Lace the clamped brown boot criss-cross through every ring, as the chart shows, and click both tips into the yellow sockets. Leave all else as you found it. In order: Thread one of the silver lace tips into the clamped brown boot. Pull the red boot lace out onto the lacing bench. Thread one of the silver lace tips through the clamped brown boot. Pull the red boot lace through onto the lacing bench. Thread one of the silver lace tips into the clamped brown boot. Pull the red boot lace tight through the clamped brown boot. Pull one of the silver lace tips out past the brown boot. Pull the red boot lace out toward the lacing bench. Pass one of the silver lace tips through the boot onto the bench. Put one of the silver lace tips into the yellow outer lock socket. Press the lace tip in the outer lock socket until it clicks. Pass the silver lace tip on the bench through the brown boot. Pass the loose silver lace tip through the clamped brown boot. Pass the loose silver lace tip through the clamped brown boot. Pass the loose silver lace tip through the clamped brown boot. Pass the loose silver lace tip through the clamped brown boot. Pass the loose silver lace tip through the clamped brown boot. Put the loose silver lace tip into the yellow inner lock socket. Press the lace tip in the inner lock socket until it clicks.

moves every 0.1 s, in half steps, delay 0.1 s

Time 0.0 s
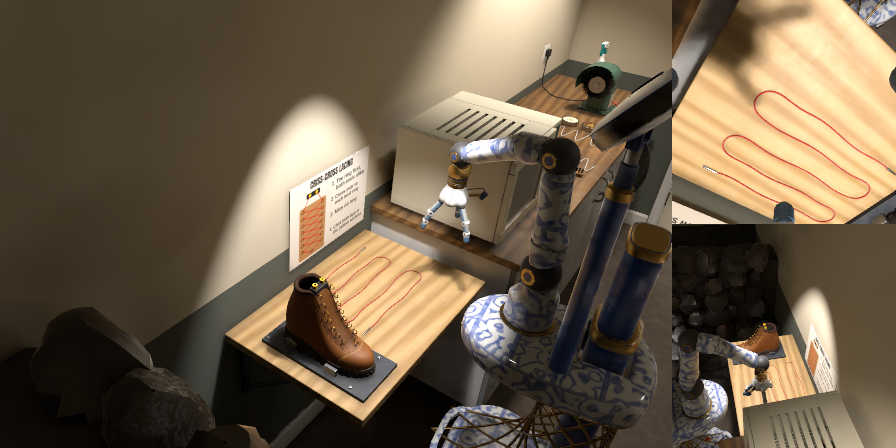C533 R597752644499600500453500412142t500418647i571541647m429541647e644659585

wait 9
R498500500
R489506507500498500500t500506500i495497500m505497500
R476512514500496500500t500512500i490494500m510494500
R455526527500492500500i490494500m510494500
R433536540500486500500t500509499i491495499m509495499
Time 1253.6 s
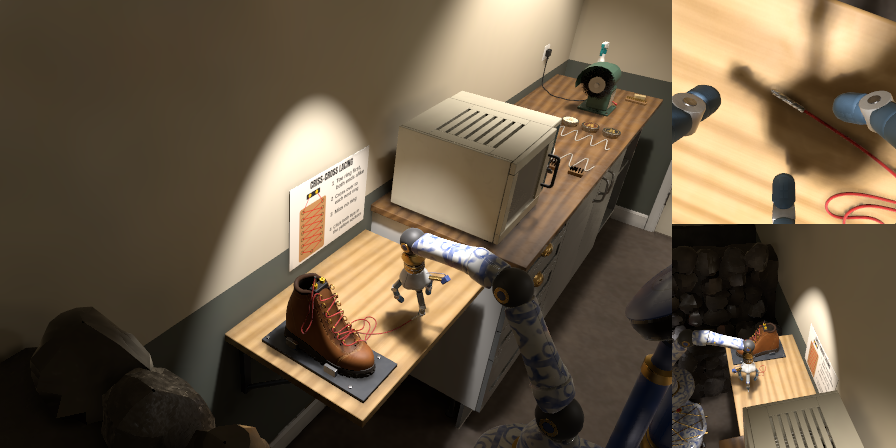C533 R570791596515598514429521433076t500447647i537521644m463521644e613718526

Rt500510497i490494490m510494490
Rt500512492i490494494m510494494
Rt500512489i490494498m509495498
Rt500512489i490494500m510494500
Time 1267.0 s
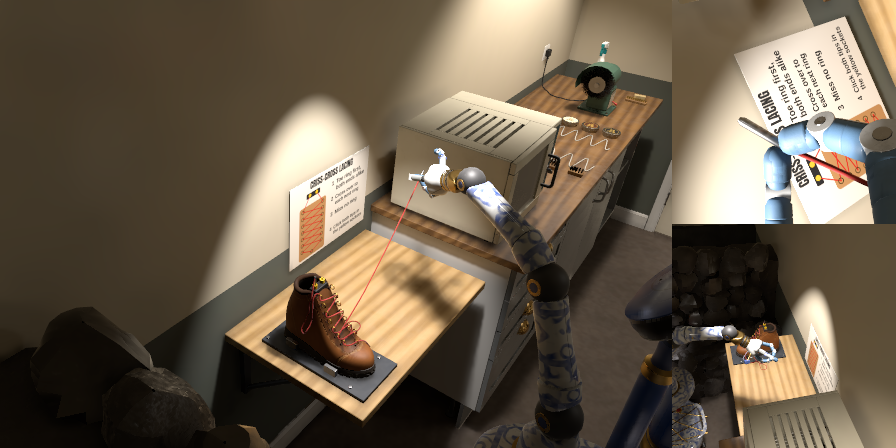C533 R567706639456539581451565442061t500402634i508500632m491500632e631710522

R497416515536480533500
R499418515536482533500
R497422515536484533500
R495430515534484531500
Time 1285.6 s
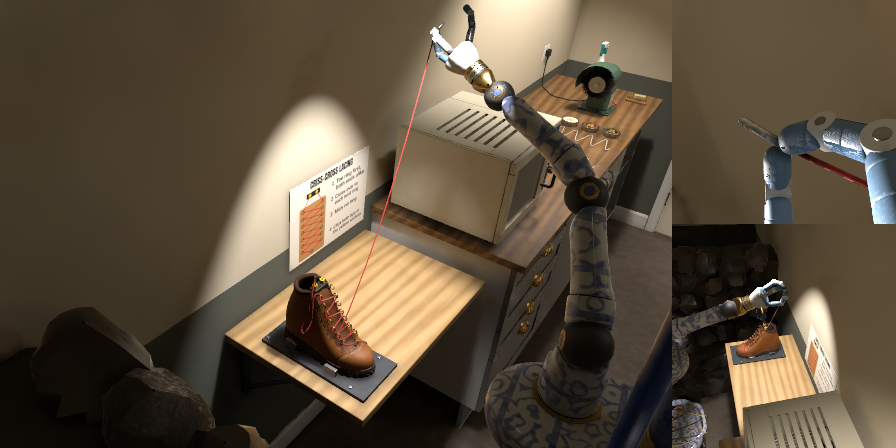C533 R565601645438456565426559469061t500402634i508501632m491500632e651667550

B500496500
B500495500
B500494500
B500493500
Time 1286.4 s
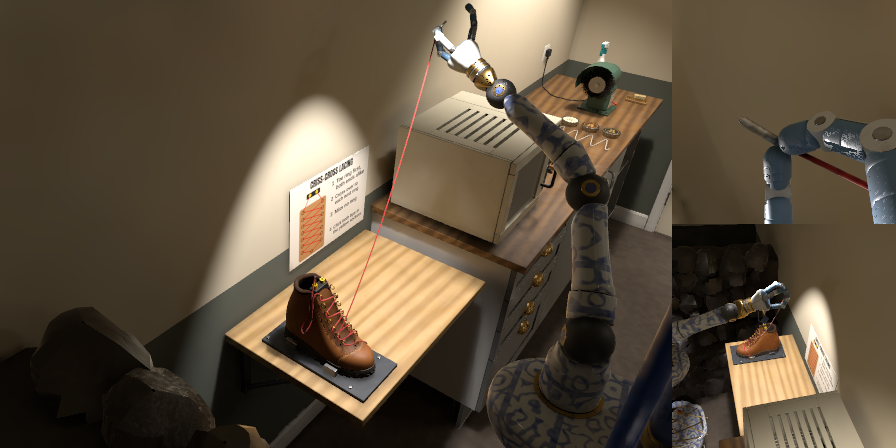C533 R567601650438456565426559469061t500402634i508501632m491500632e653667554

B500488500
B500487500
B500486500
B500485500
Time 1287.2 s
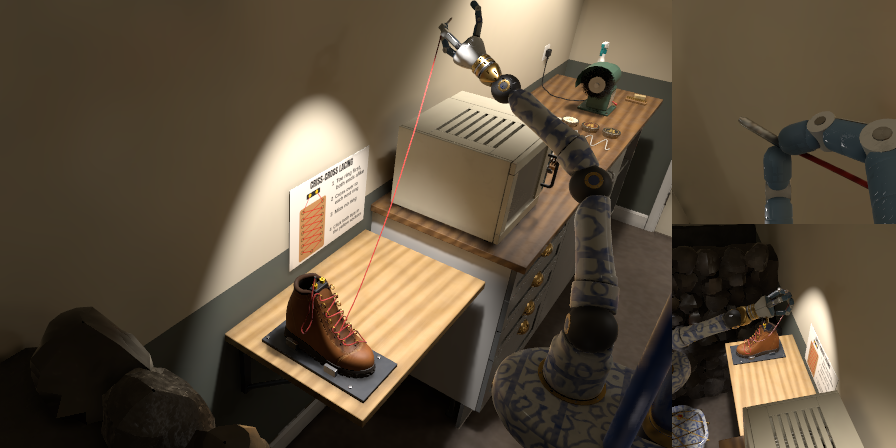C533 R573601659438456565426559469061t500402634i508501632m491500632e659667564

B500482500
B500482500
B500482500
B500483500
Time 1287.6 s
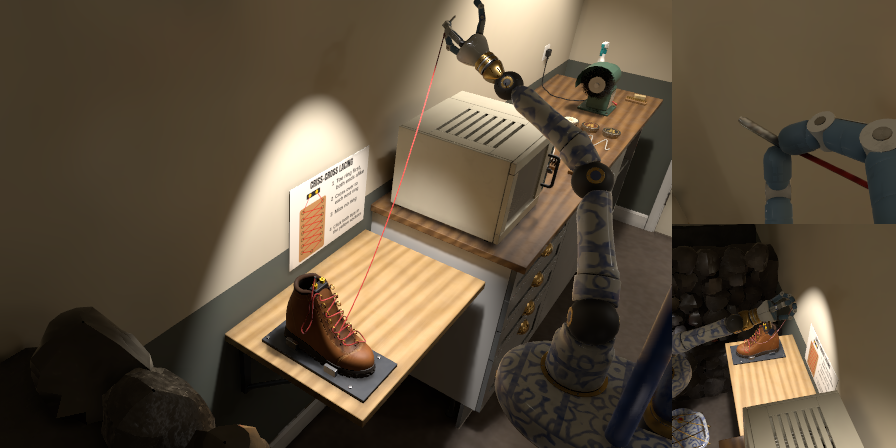C533 R576601666438456565426559469061t500402634i508501632m491500632e662667571

B500482500
B500482500
B500482500
B500483500
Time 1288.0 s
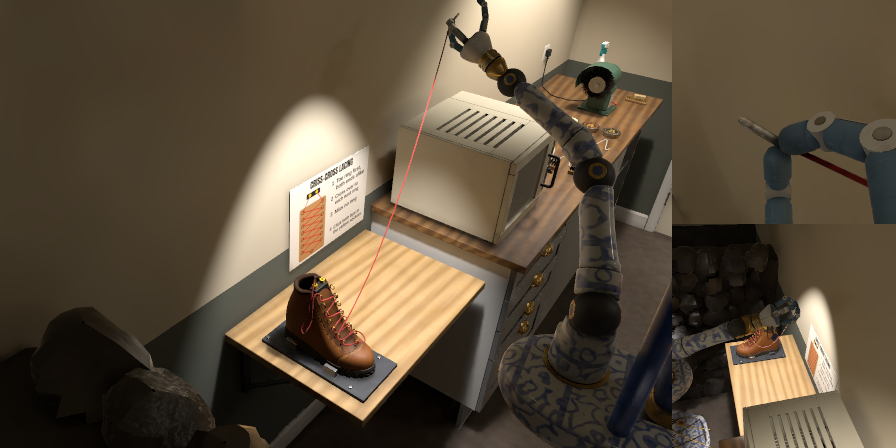C533 R580601672438456565426559469061t500402634i508501632m491500632e666667577

B500483500
B500483500
B500483500
B500483500
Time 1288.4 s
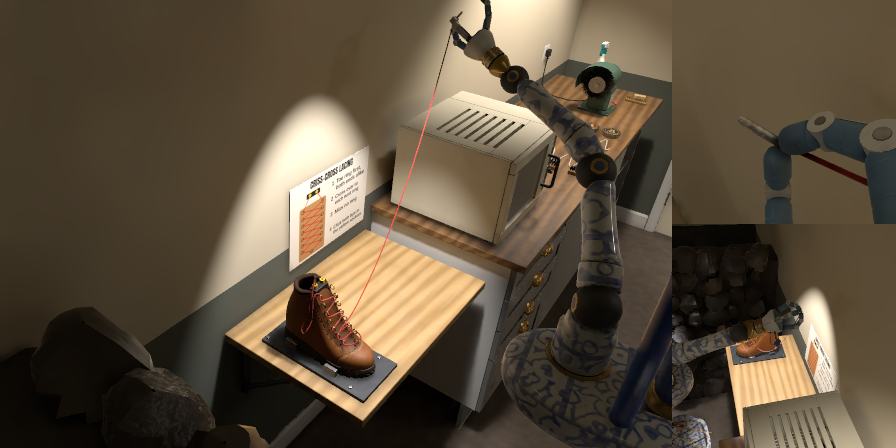C533 R583601679438456565426559469061t500402634i508501632m491500632e669667583

B500484500
B500485500
B500486499
B500486499
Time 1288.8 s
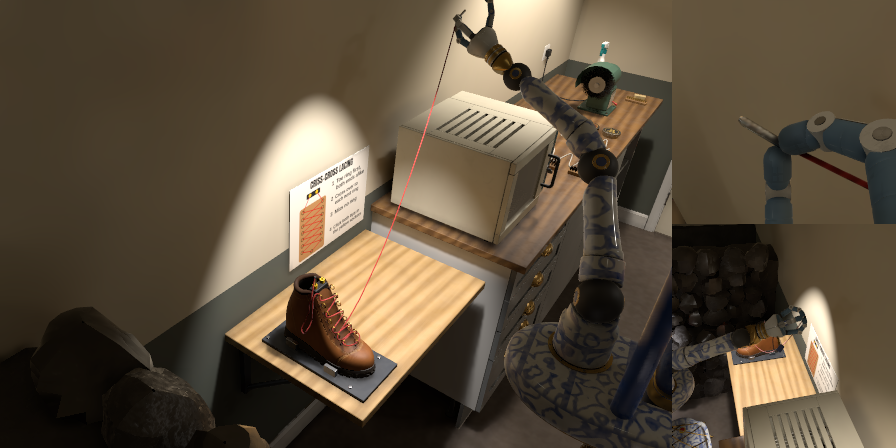C533 R586601685438456565426559469061t500402634i508501632m491500632e672667589

B500487500
B500488501
B500489500
B500490500
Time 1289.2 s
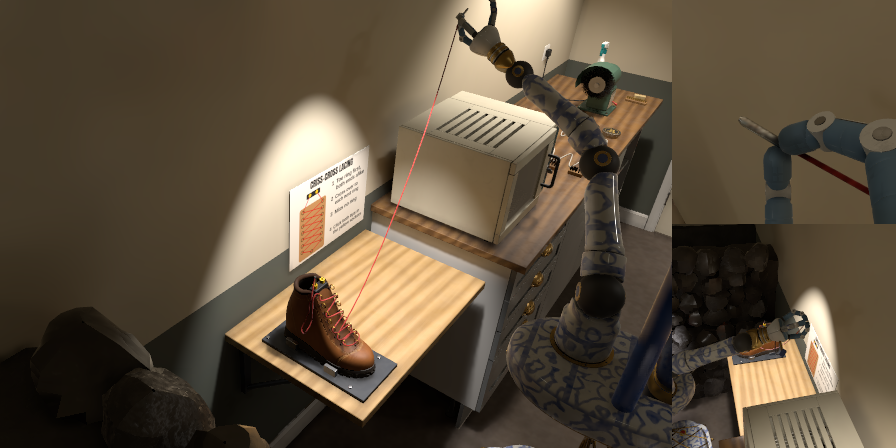C533 R589601689438456565426559469061t500402634i508501632m491500632e675667594

B500490500
B500491500
B500493500
B500495500
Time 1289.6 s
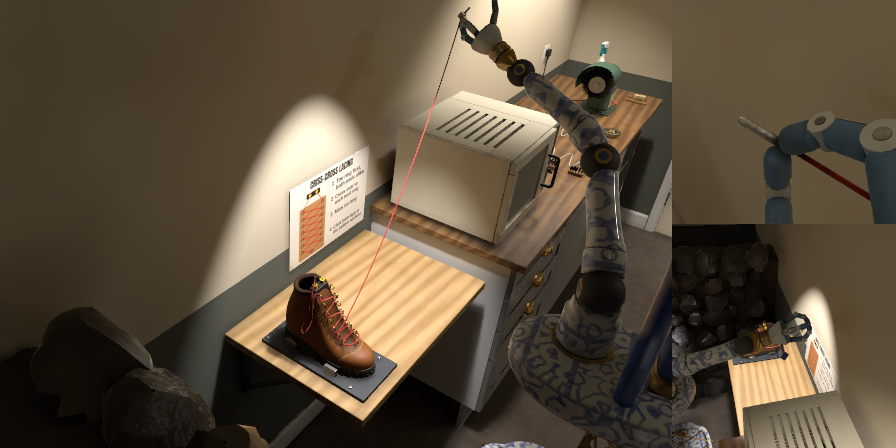C533 R591601693438456565426559469061t500402634i508501632m491500632e677667598

B500495500
hold
B500497500
hold
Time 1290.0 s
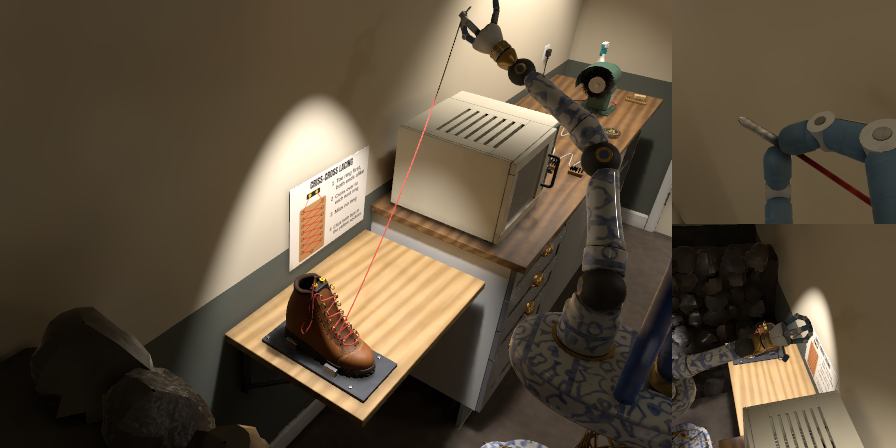C533 R592601695438456565426559469061t500402634i508501632m491500632e678667599

hold
hold
hold
hold
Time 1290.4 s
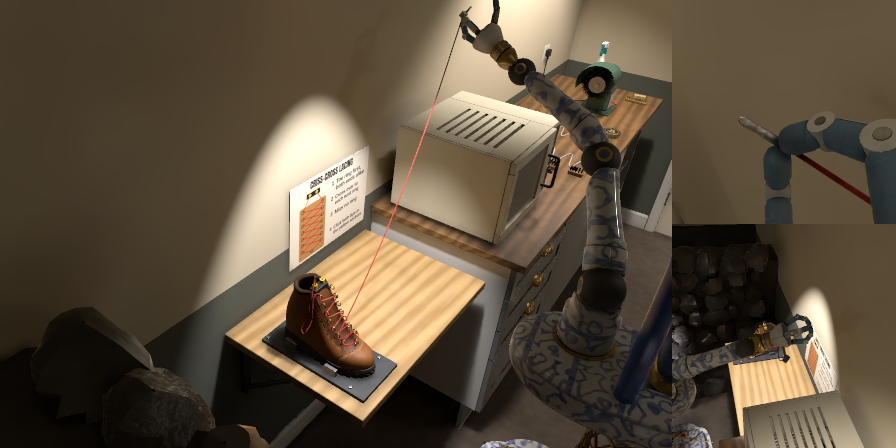C533 R592601695438456565426559469061t500402634i508501632m491500632e678667600

hold
hold
hold
hold
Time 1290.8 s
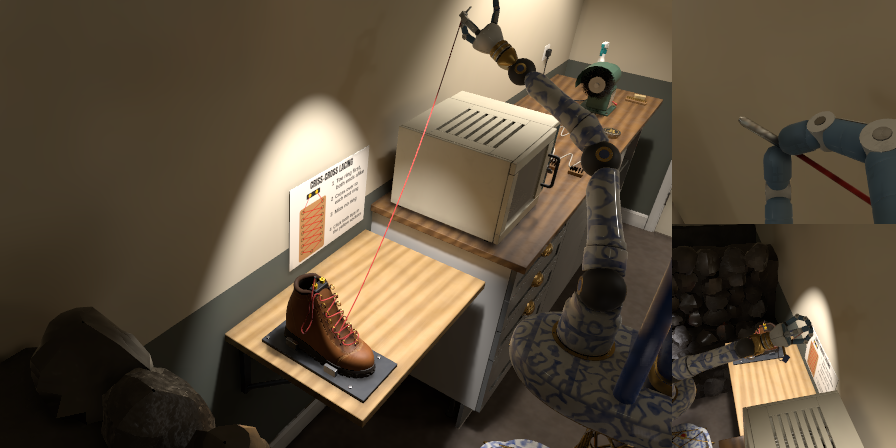C533 R592601695438456565426559469061t500402634i508501632m491500632e678667600

hold
R500498500
R500498502
R501496504
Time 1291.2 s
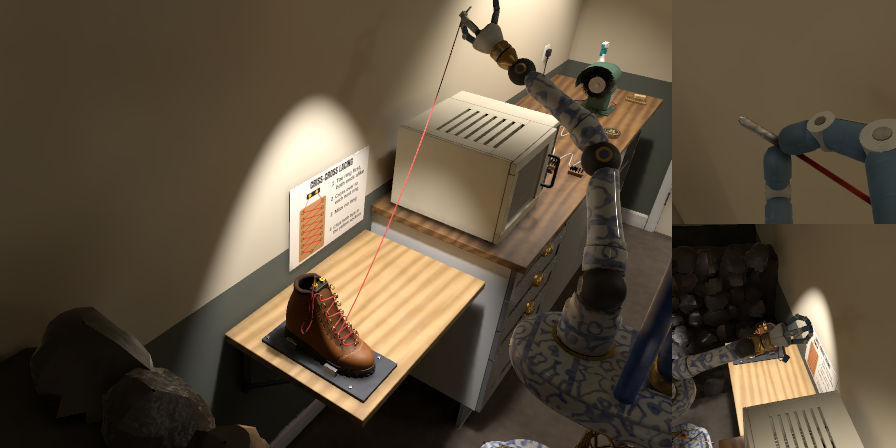C533 R592601695438456565426559469061t500402634i508501632m491500632e678667600

R503496503
R503496503
hold
R500496502
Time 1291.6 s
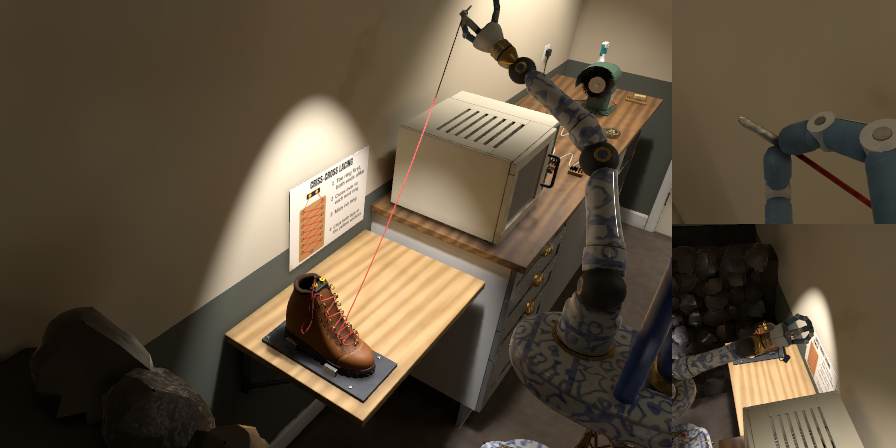C533 R592600696438456565426559469061t500402634i508501632m491500632e677667600

R502496501
R503496503
R503496503
R501496504
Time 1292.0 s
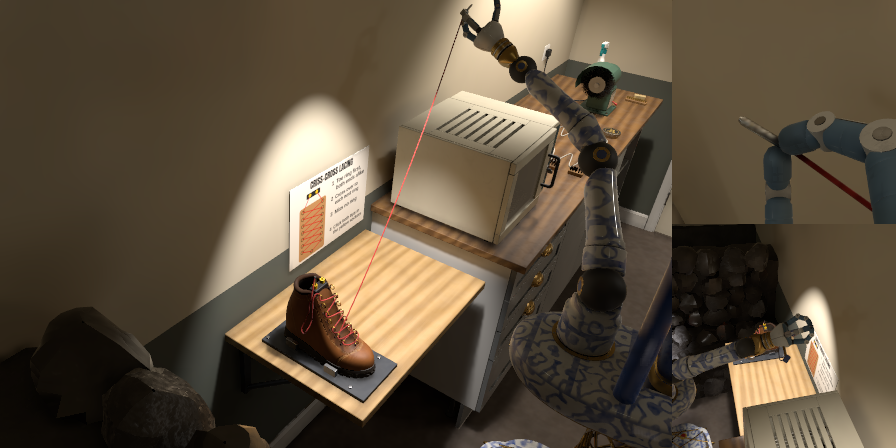C533 R593600696438456565426559469061t500402634i508501632m491500632e676667601

R500496502
R502496501
R503496503
hold
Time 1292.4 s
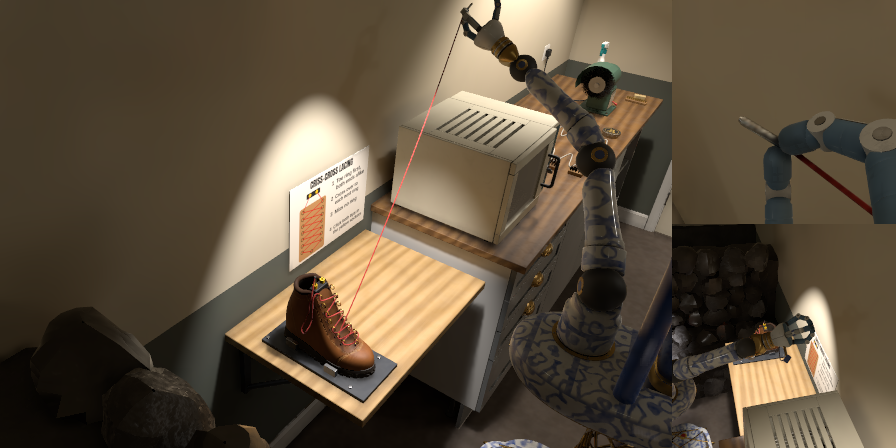C533 R593599697438456565426559469061t500402634i508501632m491500632e675668601

hold
hold
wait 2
B500503500
B500511500
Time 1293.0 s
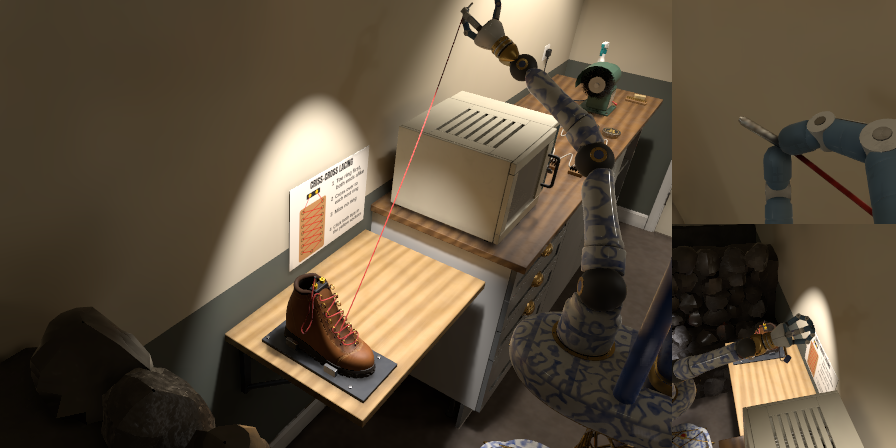C533 R593599697438456565426559469061t500402634i508501632m491500632e675668601

B500522500
B500532500
B499540501
B499546501
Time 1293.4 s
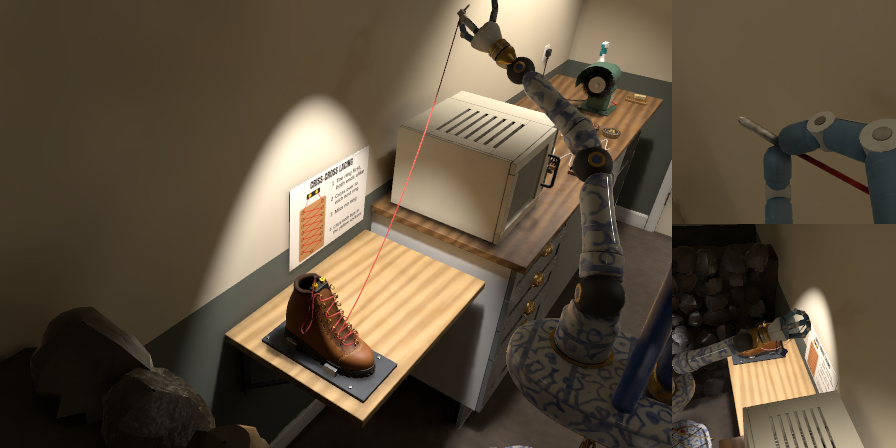C533 R588599689438456565426559469061t500402634i508501632m491500632e671668594

B499551501
B500555500
B500556500
B500554501
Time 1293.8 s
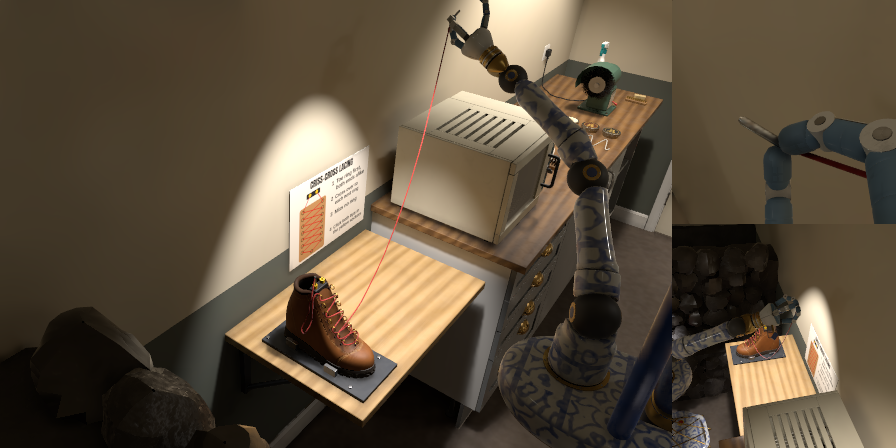C533 R578599669438456565426559469061t500402634i508501632m491500632e661668576

B499550501
B499545501
B500538500
B500529500
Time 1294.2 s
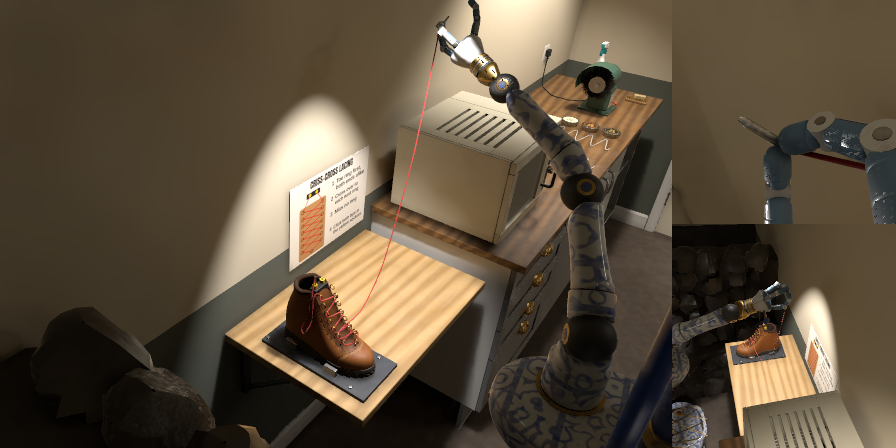C533 R568599651437456564426559469061t500402634i508501632m491500632e651668557

B500519500
hold
hold
hold
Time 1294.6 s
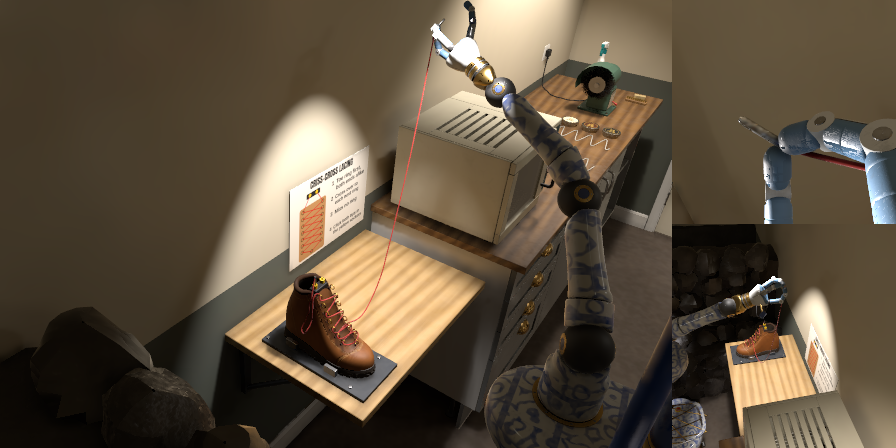C533 R565599645437456564426559469061t500402634i508501632m491500632e647668549

hold
hold
hold
hold
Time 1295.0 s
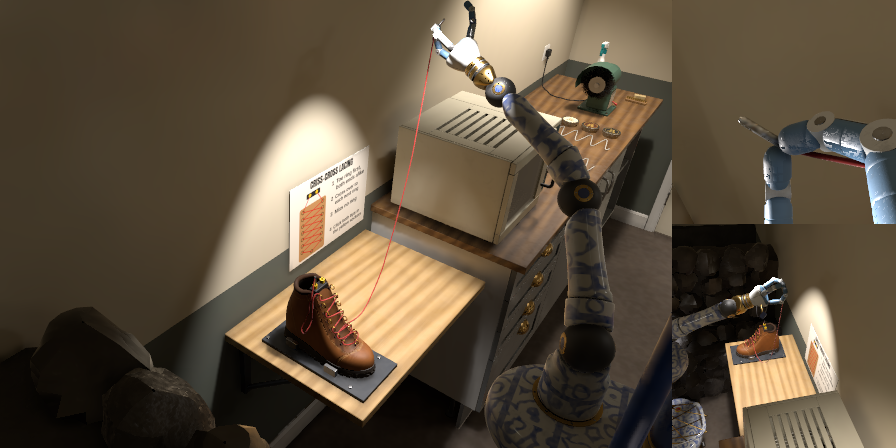C533 R565599645437456564426559469061t500402634i508501632m491500632e647668550

hold
hold
hold
R500506500e500506500
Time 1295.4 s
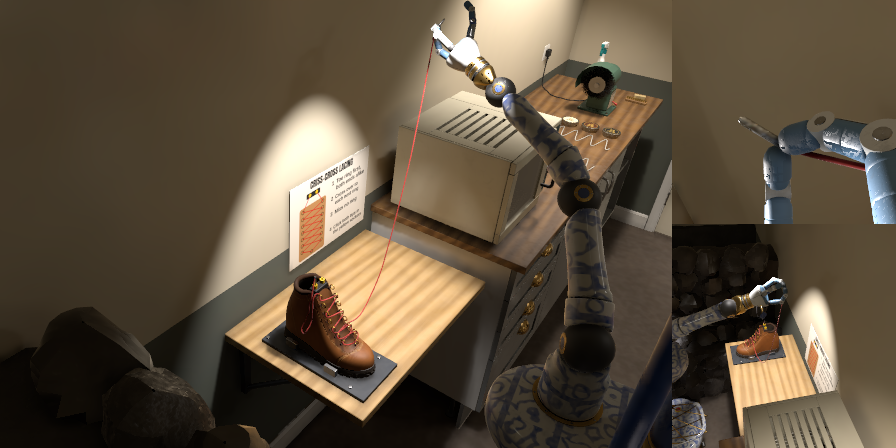C533 R565599645437456564426559469061t500402634i508501632m491500632e647668550

R500516500e500516500
R500526500e500528500
R500534500e498536500
R500542500e502542500
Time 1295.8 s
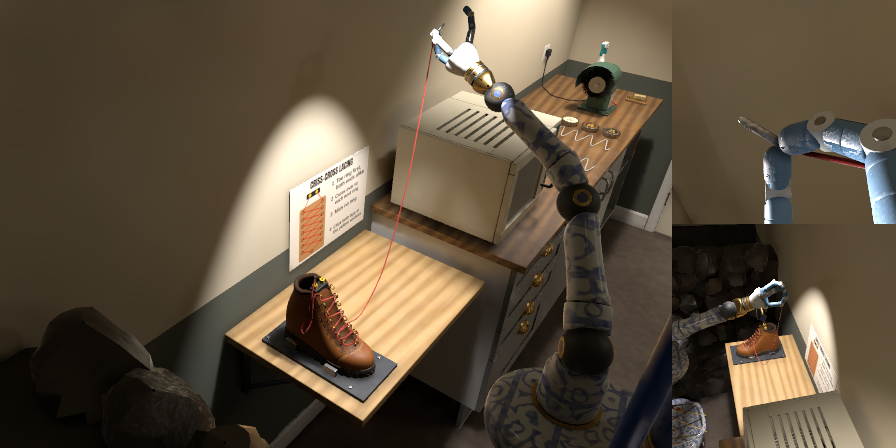C533 R565603645437456564426559469061t500402634i508501632m491500632e648671550

R500552500e508544500
R500554500e510544500
R502546500e504544501
R500542498e500544500
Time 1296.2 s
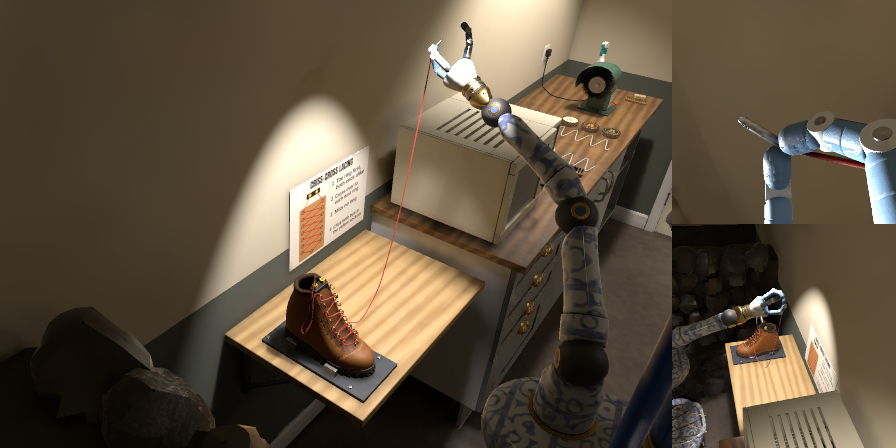C533 R565613645438456565426559469061t500402634i508501632m491500632e649680550

R500542498e498544500
R500544500e498544500
R500544500e500544500
R500544500e500544500
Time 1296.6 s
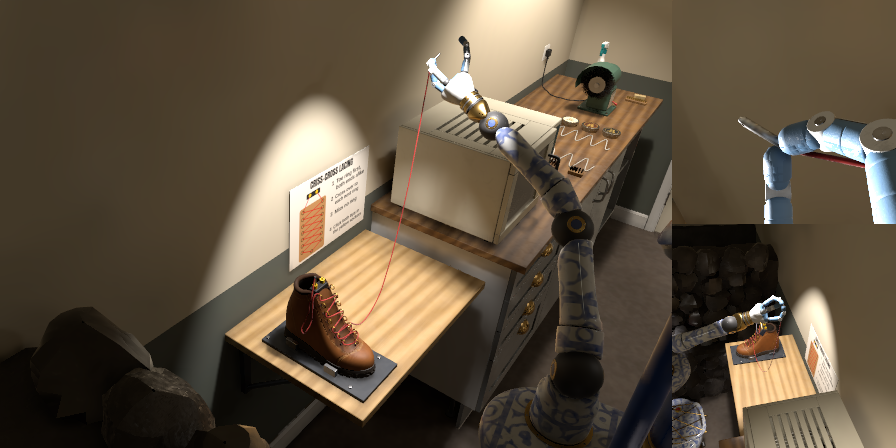C533 R565622645437456564426559469061t500402634i508501632m491500632e649689550

R500542500e498544500
R500542500e500544500
R500542500e500542500
R500542500e500542500
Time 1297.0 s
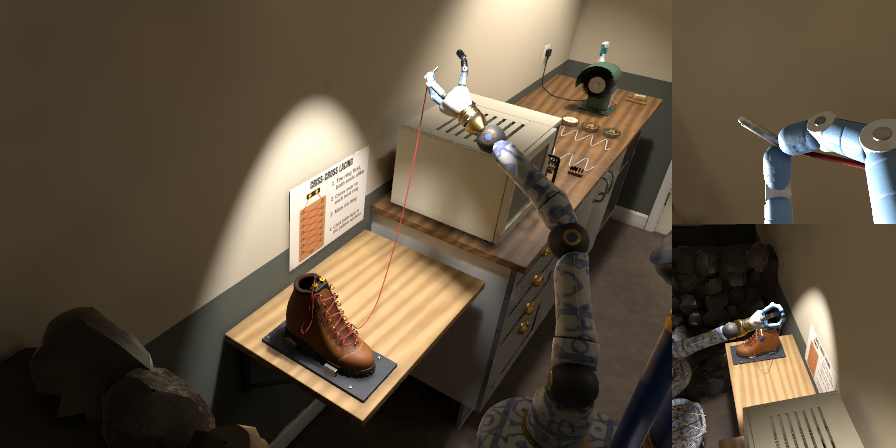C533 R565632645437456564426559469061t500402634i508501632m491500632e649698550

R500540500e498542500
R500542498e500542500
R500542498e500544500
R500544500e500544500
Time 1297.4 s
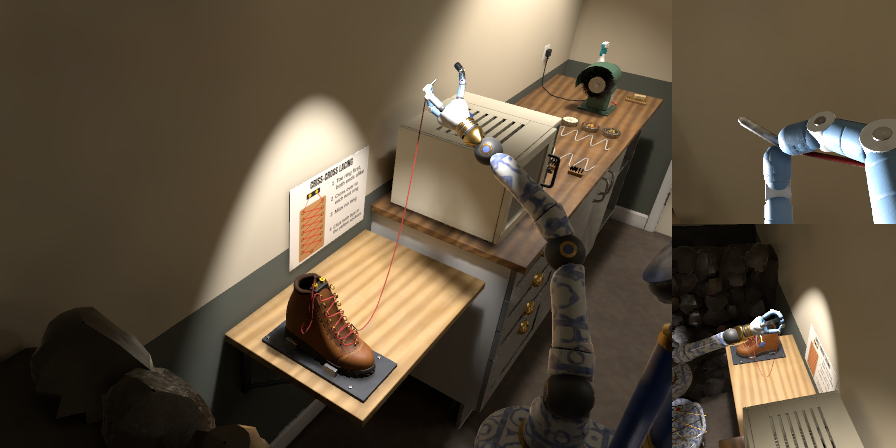C533 R565640645437456564426559469061t500402634i508501632m491500632e649707550

R500542500e498544500
R500544500e500544500
R500542500e498544500
R500542500e500544500
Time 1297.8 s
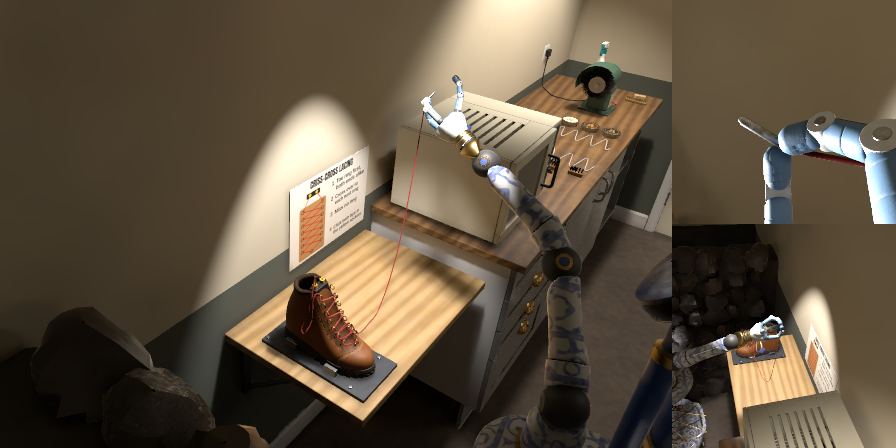C533 R565650645437456564426559469061t500402634i508501632m491500632e649716550

R500542500e498542500
R500536500e494542499
R500528500e487538499
R500516498e491526498
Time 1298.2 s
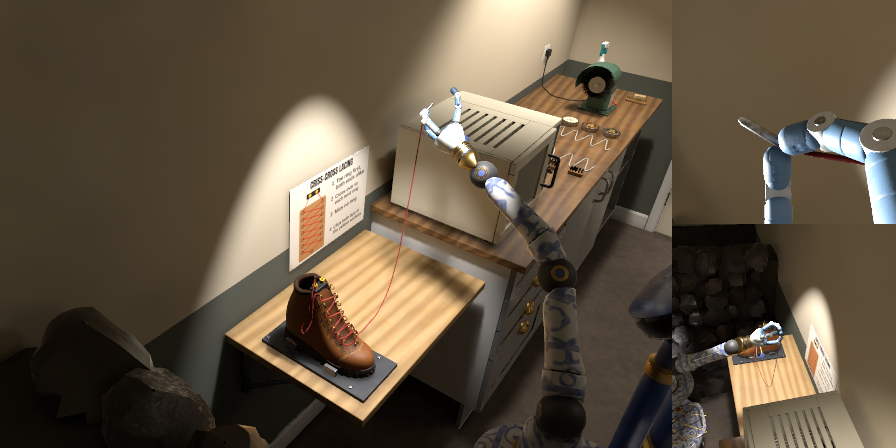C533 R565658645437456564426560469061t500402634i508501632m491500632e648725550

hold
R500502500
hold
hold
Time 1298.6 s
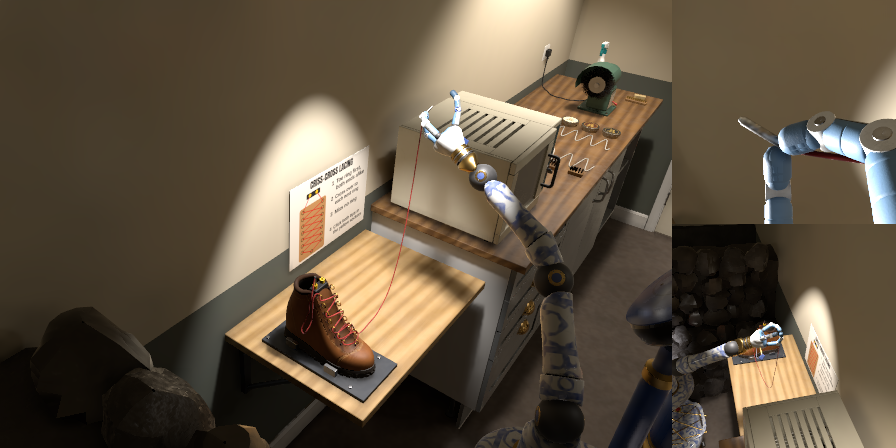C533 R565659645437456564426559469061t500402634i508501632m491500632e647729550

hold
hold
hold
hold
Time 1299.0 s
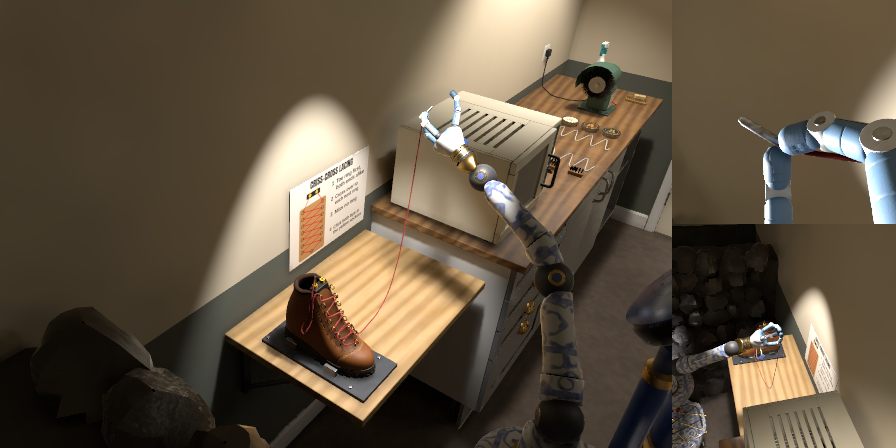C533 R565659645437456564426559469061t500402634i508501632m491500632e647729550

hold
hold
R499510496495500495500
R501524494489502490500
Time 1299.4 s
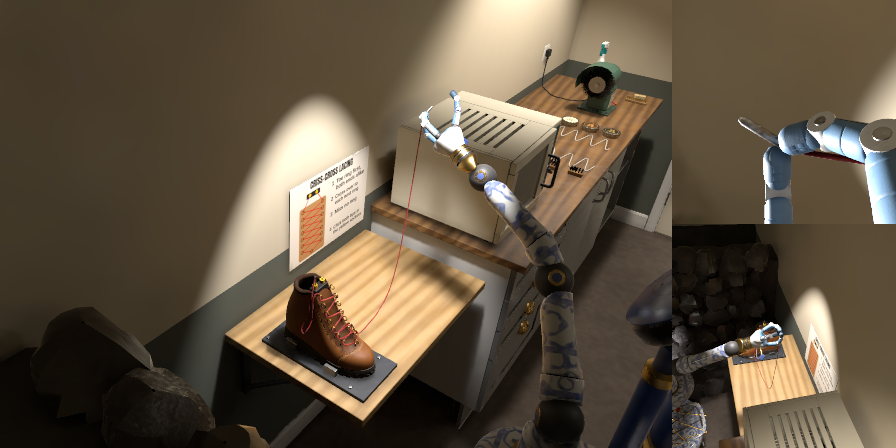C533 R565659645437456565426559468061t500402634i508501632m491500632e647729550

R502544489479506482500
R502568489469508474500
R505582486462512468500e492442424
R505590486459514464500
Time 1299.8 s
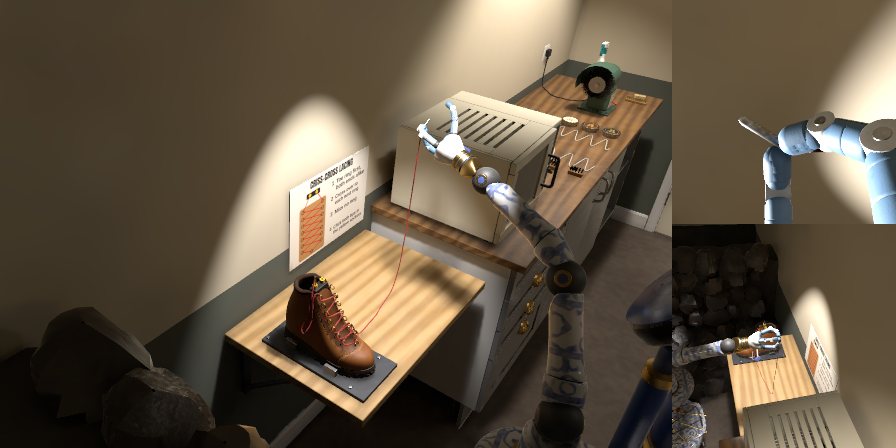C533 R565671643435477572434564461061t500402634i508501632m491500632e650720540

R503590487458518462500
R501590485459518464500
R500590484459520464500
R503592485461520464500
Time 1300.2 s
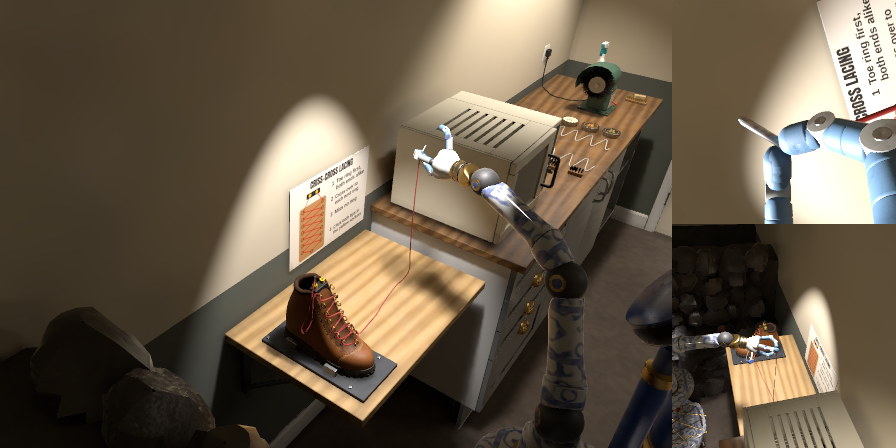C533 R566691641443514581445566449061t500402634i508501632m491500632e644712528

R501592485461520466500
R501592485462520470500
R499594486461520472500
R499594486461520474500
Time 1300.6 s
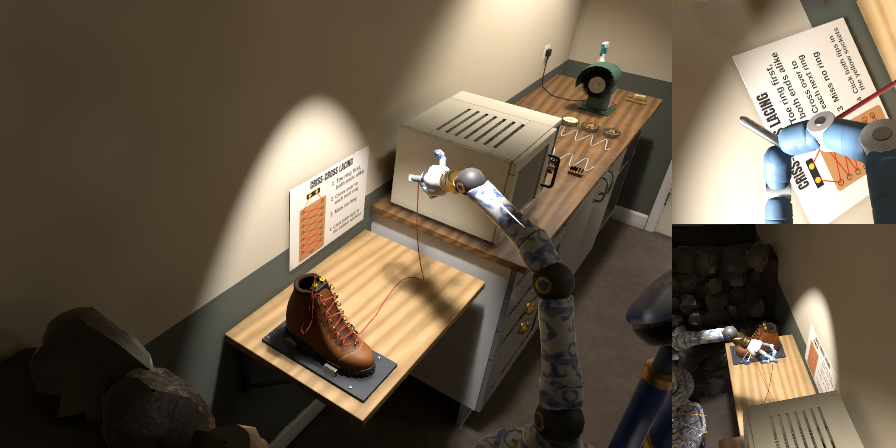C533 R567711638461547579452563439061t500402634i508501632m491500632e636713527

R499596488460518478500
R501594487461518480500
R503594487461518480500
R501596485462520480500
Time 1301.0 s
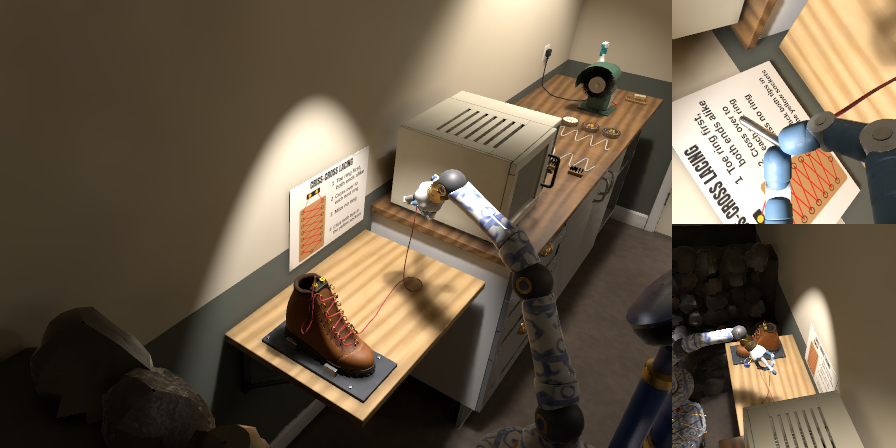C533 R568731635480572567452552429061t500402634i508501632m491500632e627719534

R501598485467520481500
R501596487471518482500
R501592487476516483500
R502584489480516484500
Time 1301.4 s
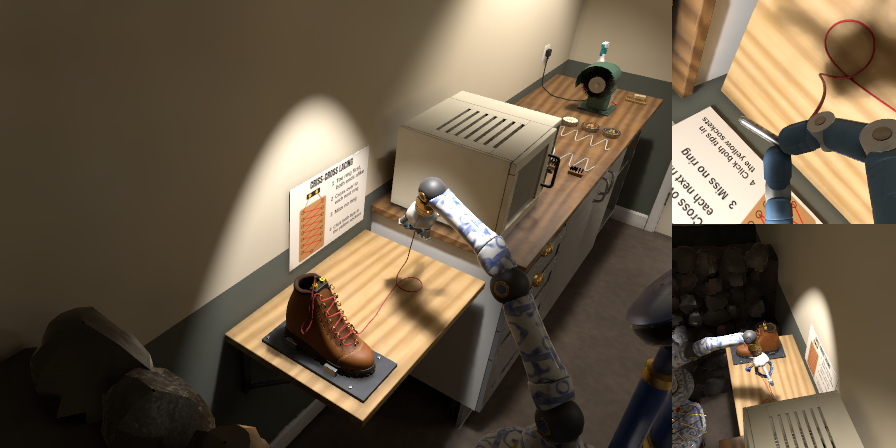C533 R569752632498587550448542426061t500402634i508501632m491500632e617728542

R502560491487512489500
R501538494492508494500
R501518496495504497500
hold
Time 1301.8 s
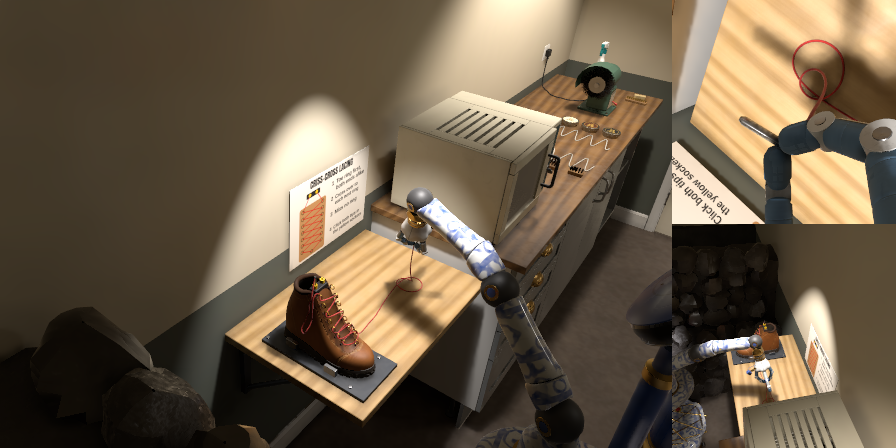C533 R569763630508590542445540426061t500402634i508501632m491500632e613734544

hold
hold
hold
hold
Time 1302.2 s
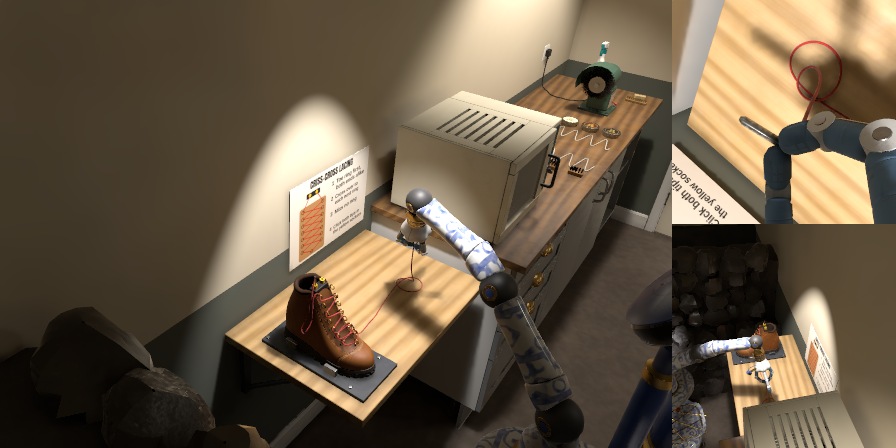C533 R569764630509590542445539426061t500402634i508501632m491500632e612735545

hold
R497500495499506504500
R495502487498516511500
R490506474496532519500
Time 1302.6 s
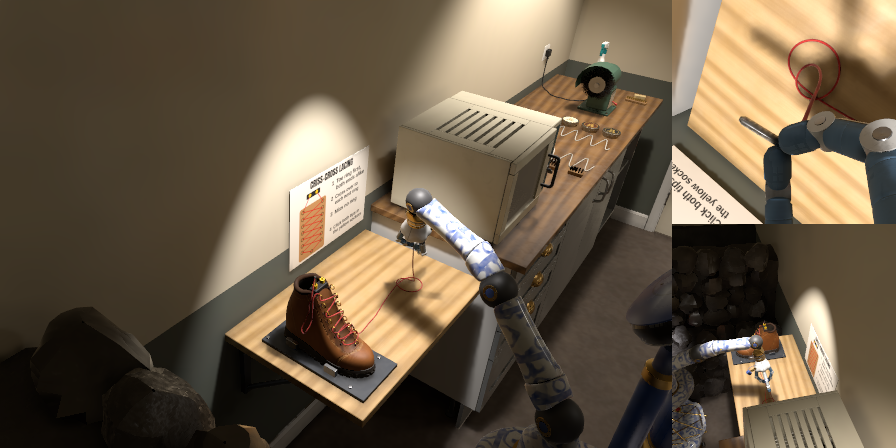C533 R569764629508591541442538428061t500402634i508501632m491500632e612735545

R487508462494548528500
R480510451490562535500
R479512443485574541500
R475514438482580539500
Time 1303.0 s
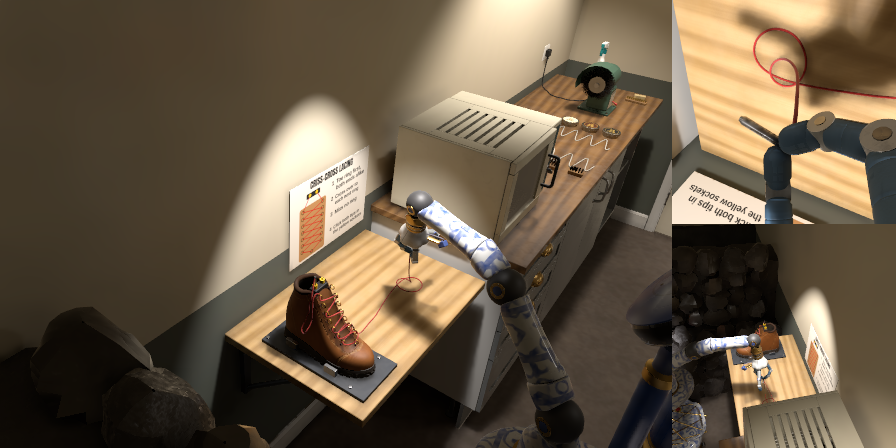C533 R565766621502594534414519453061t500402634i508501632m491500632e615729541

R475514436480584538500
R475514436478584536500
R477514436477584534500
R475514438474586531500
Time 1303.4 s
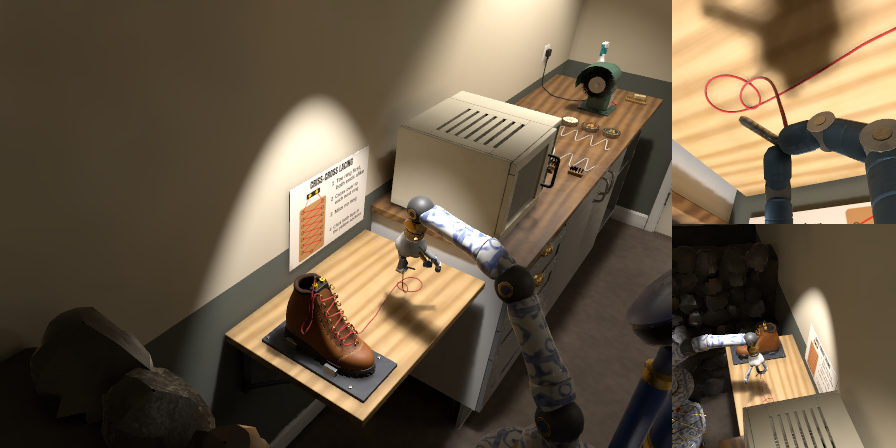C533 R560769607493598521401491511061t500402634i508501632m491500632e618724536

R471514439472584531500
R467512446475580541500
R462510451477576551500
R457508459476572557500
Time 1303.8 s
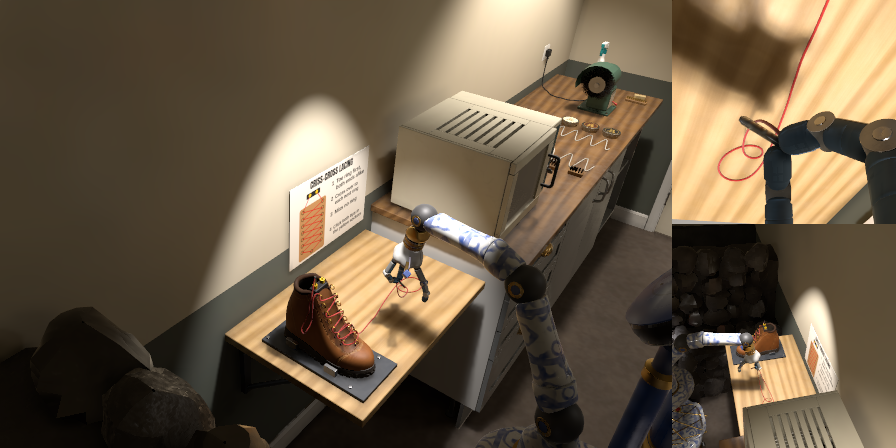C533 R553772595477597511429475566061t500402634i508501632m491500632e622718530

R454508461474568557500
R454506461468564559500
R454506461463562562500
R455506463457558561500
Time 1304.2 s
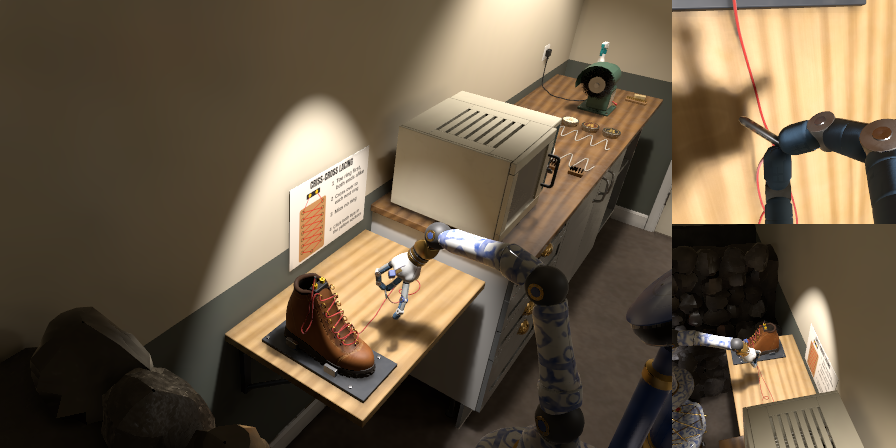C533 R543773586445583511480475595061t500402634i508501632m491500632e630711520

R455506463454552560500
R459508466456542551500
R462508470464532541500
R462506470476520528500
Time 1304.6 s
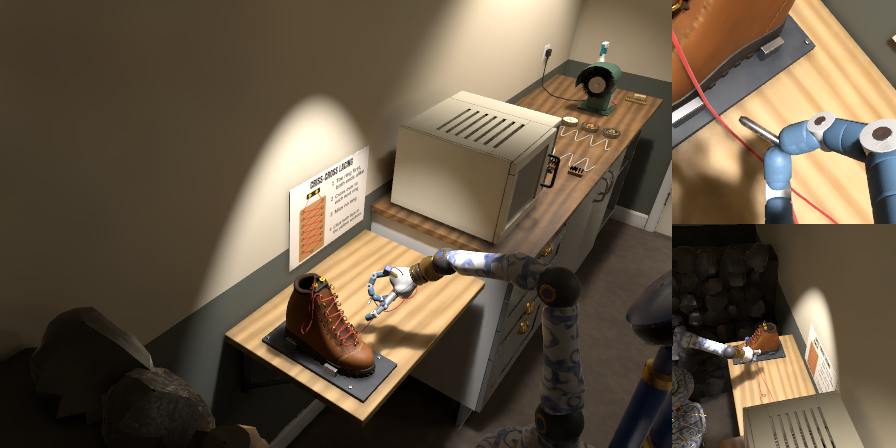C533 R534774579422561512520506598061t500402634i508501632m491500632e635708516

R461506466484510518500
R461506464492504510500e500502508
R463506463
R468504470
